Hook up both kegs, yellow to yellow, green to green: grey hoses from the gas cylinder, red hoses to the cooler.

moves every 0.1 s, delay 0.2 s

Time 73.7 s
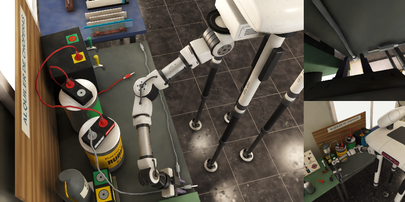C557 R541820343565576504494500600033e498756428

R504505500
R501502500
hold
hold
R501502500500500500467
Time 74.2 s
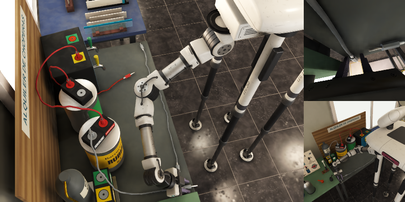C557 R545822343565576504494500600033e499757428

hold
hold
hold
R500502500
hold
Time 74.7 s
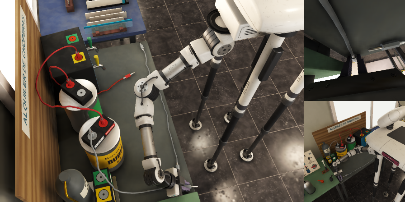C557 R545822343565576504494500600016e499757428

R500497500
R499489500
R497477499500500501500
R495467499500500503500
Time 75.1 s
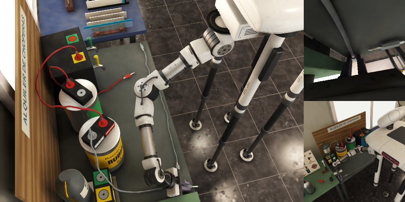C557 R545821343565576504494500600015e499757428

R492460499499499507500
R486455498499498512500
R480455497498497517500
R474458496497497521500e490458494
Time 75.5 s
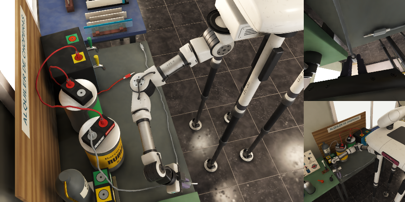C557 R542806343559581503494501600015e495749429

R467462495497497524500
R461465493496496526500
R455467491496496526500
R452470490496497525500
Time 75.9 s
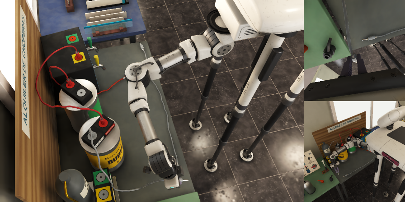C557 R529788341530595502489502599015e490731427

R449472490496497525500
R447474489496497524500
R446475489496497524500
R445477489495497524500
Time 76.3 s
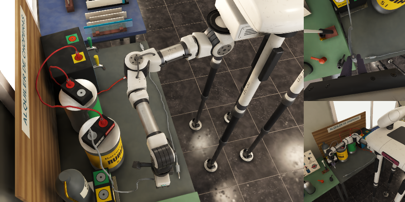C557 R508776337493600496483502598015e490713426

R445478488495496524500
R444479488495496525500
R444483488495497525500
R444488488494497525500
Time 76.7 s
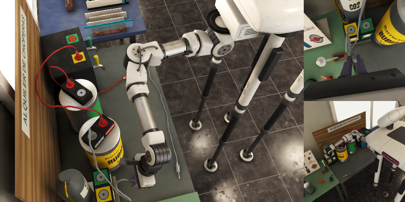C557 R484766332459591489477502597015e491702426

R452498489495497522500
R464512492496497517500e499511497
R478521495497498511500e498517497
R490523498498499505500
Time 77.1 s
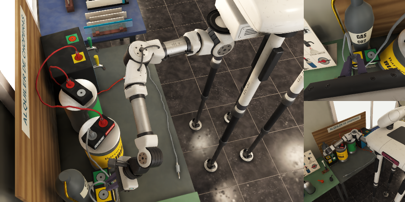C557 R462763327432571481472500596015e492698425

R497516499
R500508500
hold
hold
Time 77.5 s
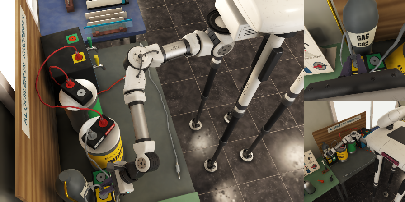C557 R458770326427565478471500596015e491704424

hold
R499505500
R498509500
R498510499
R499508500
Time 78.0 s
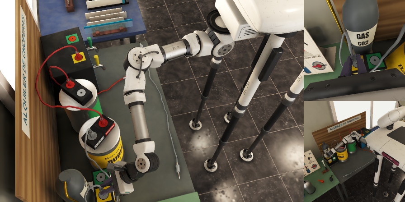C557 R458772326428565478471500596015e491705424

R500507500
R500507500501500500500
R500507500
R500506500
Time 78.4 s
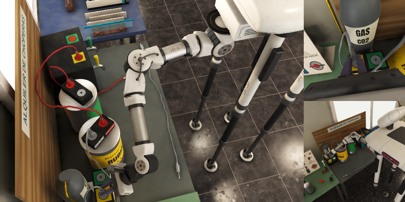C557 R457775326428565478471500596015e491707423

R500504500
hold
hold
hold
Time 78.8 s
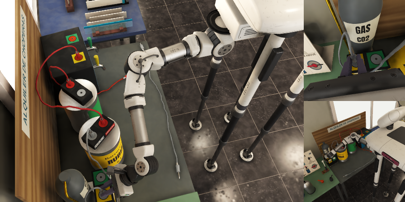C557 R457778326428566479471499596015e491708423

R500507500
R500514500
R500518500500500499500
R500522500501500498500
R500525500501500496500
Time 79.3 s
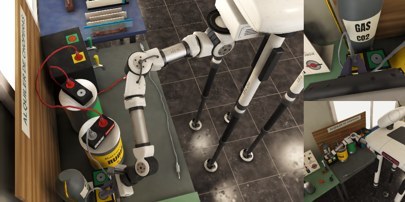C557 R457780326427565479471499596015e491709422

R500525500
R500520500501500496500
R499518500
R500508500501499498500
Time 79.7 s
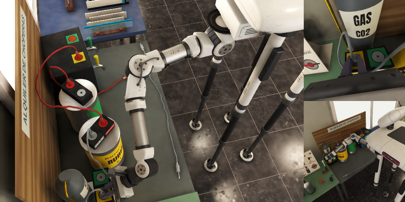C557 R457783326427565478471500596015e492712421

R500499500501499500500
R500496500
R500496500500500500500
hold
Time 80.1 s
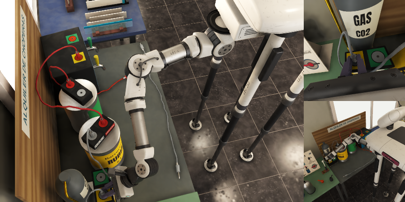C557 R457783326427565478471499596015e491711422

hold
R500496500500500501515
hold
hold
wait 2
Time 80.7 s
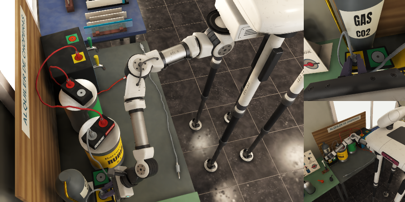C557 R457783326428566478471499596015e491711422

hold
R502501501500500499508
R509496505500502499500
R517491511500505498500
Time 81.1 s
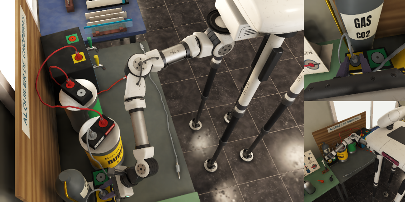C557 R457782326427565478471499596030e491710422

R527488522499512496500
R532487534498521493500
R534490544497529490500
R533495552496535488500e494505512
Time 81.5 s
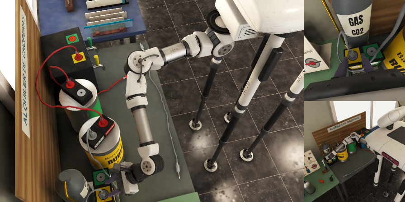C557 R464779331428568484479501598038e491708423

R530500555493539488500e492505517
R527503556491541489500e493491520
R526505557489541490500e494479524
R524506558488542492500e493479532
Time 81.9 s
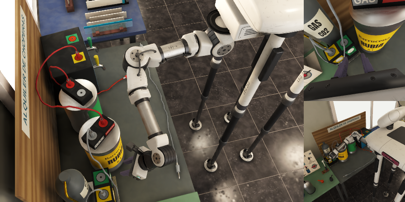C557 R478776352439578511528508596038e489707429

R520507558487542496500
R517508558487542499500
R514508558488542502500
R511508559489542505500
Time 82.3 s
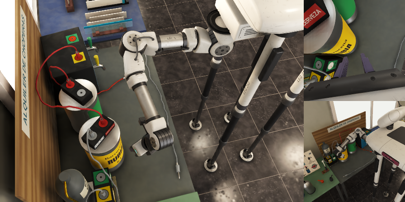C557 R488778376459587527578518560038e485701442

R508508559491542508500
R505508559493542511500e502487543
R501509560496543513500e505483537
R498509560499543514500e505490536
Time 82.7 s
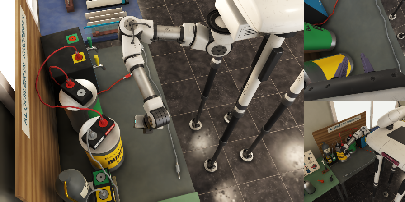C557 R493781401471590533595530500038e483702464

R495509559501544513500
R493509558501545512500
R491510557500545512500
R489510555498546512500
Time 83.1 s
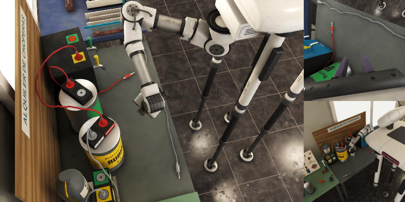C557 R493784427479586546569546444038e485698480

R487510551495547513500
R485511548494546516500
R483511544495545519500
R482510540497545522500e524505538
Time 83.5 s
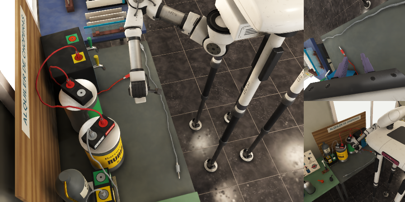C557 R489789450499586551508551414038e492698501

R482510535500544525500
R482511532504543526500
R482511530508542525500
R483512528512541524500
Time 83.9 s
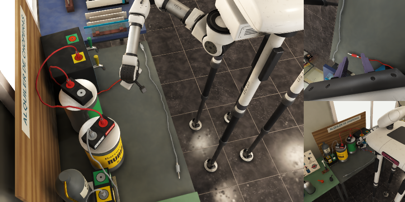C557 R481793468503589546438538431038e502700518

R484514527515540520500
R486516527517538516500
R489519525516534512500
R492520522514527508500e492533492
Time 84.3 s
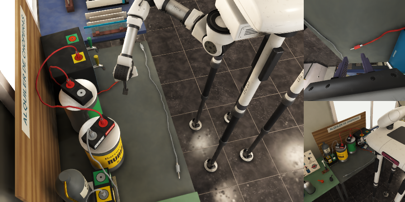C557 R474799480506581558402516487038e501704517

R496520518510518505500
R499518513506510502500
R500510507503504501500e510537511
Re511532512
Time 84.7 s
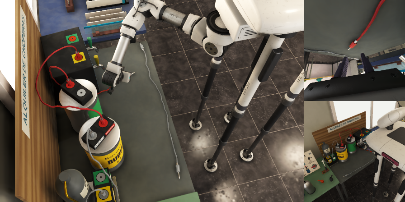C557 R471808490522570568405501530038e497716513

hold
hold
hold
hold
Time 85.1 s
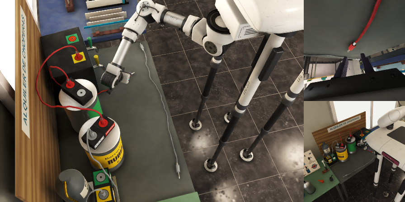C557 R470810492525568569406500534038e500726516

R502505503496505501503e512515512
R505511506493510503500e523531521
R505516508492511503500e526533521
R504518507494509503500e521529513
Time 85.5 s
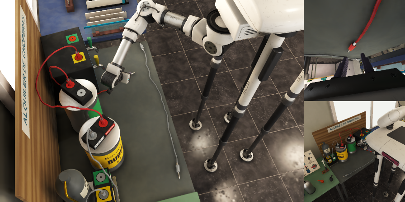C557 R471811492526570567407500536038e502728518

R502518505497505502500e513520506
R500517503499502501500
R499514501
R499510500
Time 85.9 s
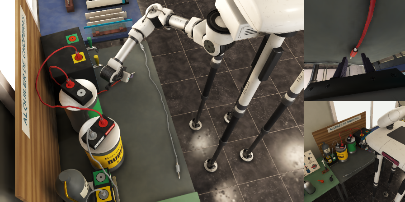C557 R472818495531576557412500548041e510741524

R500505500
hold
hold
R500504501500500501460
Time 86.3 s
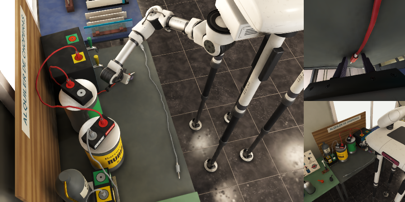C557 R472822495531576557413500549041e510743523

R500504501500500501460
R500504500500500501460
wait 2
R499504501500500501467
hold
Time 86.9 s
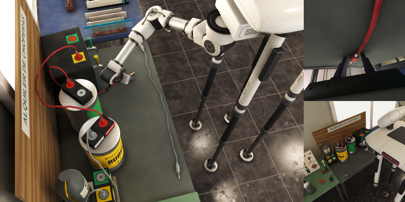C557 R472822495532576557413501549033e510743523

hold
R499499502499499501500
R499490502
R499477502498499502500e498473508
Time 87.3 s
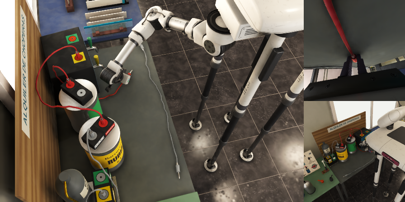C557 R472822495532576557413500549015e510743523

R499467501496498502500e497458510
R498460502492496502500e502446514
R498455502488494503500e512445519
R498451504485493503500
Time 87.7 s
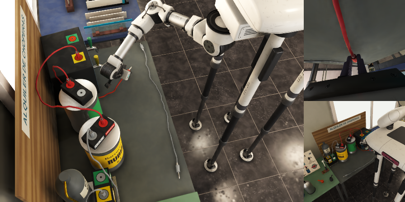C557 R472813496529579555412500547015e510733526

R497449505482492503500
R496449506479491504500
R496450507477491504500
R493451508476491503500
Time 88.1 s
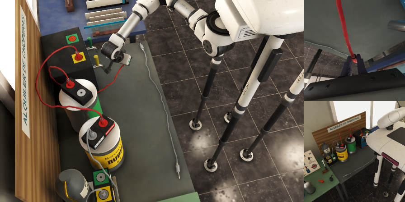C557 R471793497519590539407504537015e519713536

R488451508476493503500
R483452508477496503500
R477454509479499504500e509506505
R471457510480502505500
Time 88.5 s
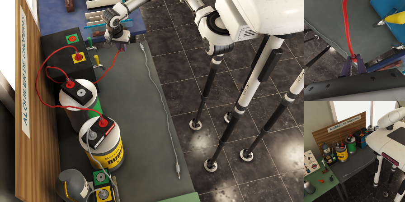C557 R467771501511599507403509522015e536708545

R466461510482504505500
R461465510485507506500
R456468510487509508500
R453471509487510509500
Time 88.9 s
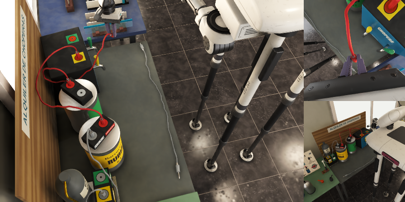C557 R456752505504597477403509521015e537710546

R451474509486510510500
R448479508484510510500
R446485506483509510500
R446496503482508510500
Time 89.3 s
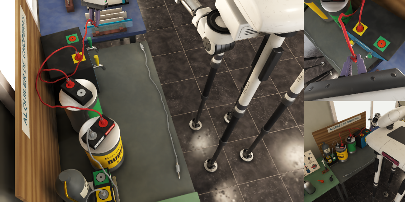C557 R436739509488590458406503533015e529710542

R449510500481506510500
R459522499484504509500
R474531499490503506500
R486531499495502503500
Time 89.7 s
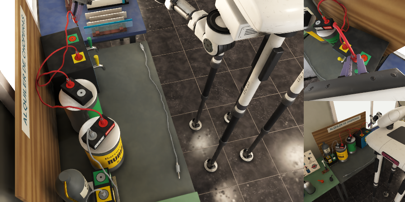C557 R413736511471573438410501543015e516716534

R494525499498501501500
R498517499
R500508500500500500500
hold
